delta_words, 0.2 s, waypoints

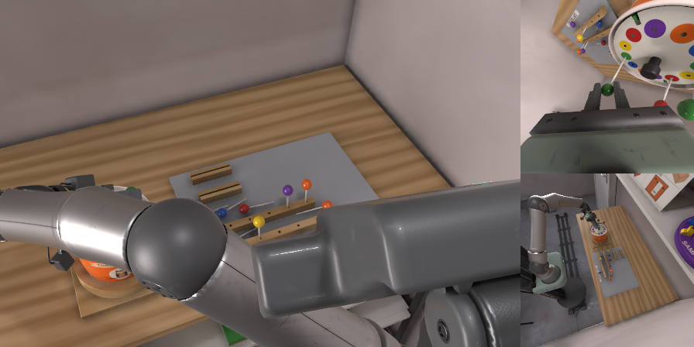R -215 722 598, 59 52 61, -78 54 30, 23. Camera 944, 2 74 67, 100 -3 0

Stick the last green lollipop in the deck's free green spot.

R down 4 tipaway 0 close 22
